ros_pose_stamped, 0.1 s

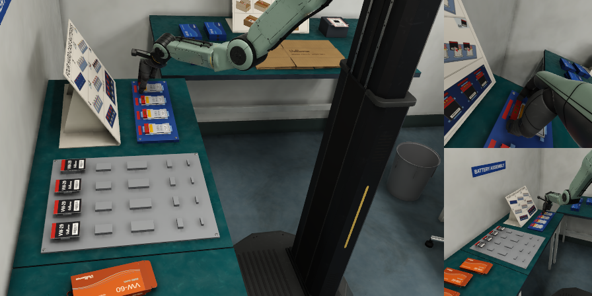R 513 -545 25, 27 0 -96, -2 -100 0, 33, tips 20 20 149, 20 92 150, 8 53 80, -13 50 71. Base. Camera 628 1054 911, -23 -77 -59, -97 21 9
pose: {position: {x: 0.5131, y: -0.5451, z: 0.0250}, orientation: {x: -0.991, y: 0.008, z: -0.134, w: 0.000}}
gripper: {position: 0.0329}
thumb: {thumb_x: 0.0199, thumb_y: 0.0202, thumb_z: 0.1486}
index: {index_x: 0.0196, index_y: 0.0917, index_z: 0.1501}
middle: {middle_x: 0.0079, middle_y: 0.0526, middle_z: 0.0798}
ring: {ring_x: -0.0132, ring_y: 0.0496, ring_z: 0.0714}
base: {forward: 0.0000, left: 0.0000, turn_left: 0.000}

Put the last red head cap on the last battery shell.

pose: {position: {x: 0.5131, y: -0.5449, z: 0.0244}, orientation: {x: -0.991, y: 0.008, z: -0.134, w: 0.000}}
gripper: {position: 0.0350}
thumb: {thumb_x: 0.0199, thumb_y: 0.0177, thumb_z: 0.1486}
index: {index_x: 0.0196, index_y: 0.0937, index_z: 0.1501}
middle: {middle_x: 0.0079, middle_y: 0.0526, middle_z: 0.0797}
ring: {ring_x: -0.0132, ring_y: 0.0497, ring_z: 0.0713}
